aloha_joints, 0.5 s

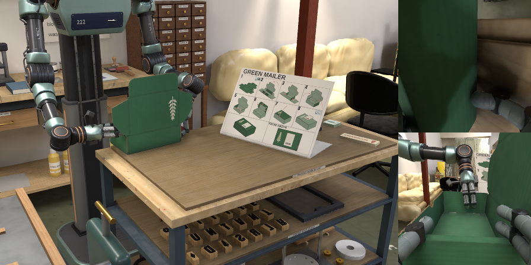R joints 13 7 49 95 -94 -33, 432 -69 100, 0 100 -1, 100 0 9, 80, tips 0 -49 146, 12 48 147, -12 47 146. L joints 2 6 86 40 -80 -98, 458 145 29, 14 -56 -82, 11 83 -55, 17, tips 0 16 126, 12 -19 130, -12 -18 131. Torso joints 911. Base. Camera 1887 -741 636, -77 55 -33, 58 81 0
[0.036, 0.102, 1.494, 0.705, -1.400, -1.707, 0.14, 0.000, 0.016, 0.126, 0.012, -0.019, 0.130, -0.012, -0.018, 0.131, 0.222, 0.119, 0.857, 1.651, -1.644, -0.582, 0.64, 0.000, -0.049, 0.146, 0.012, 0.048, 0.147, -0.012, 0.047, 0.146, 0.911, 0.000, 0.000, 0.000]

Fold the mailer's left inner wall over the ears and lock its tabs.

[-0.042, 0.130, 1.558, 0.782, -1.273, -1.804, 0.00, 0.000, 0.000, 0.120, 0.012, -0.003, 0.122, -0.012, 0.002, 0.120, 0.234, 0.118, 0.808, 1.641, -1.645, -0.594, 0.65, 0.000, -0.050, 0.145, 0.012, 0.049, 0.146, -0.012, 0.048, 0.146, 0.910, 0.000, 0.000, 0.000]
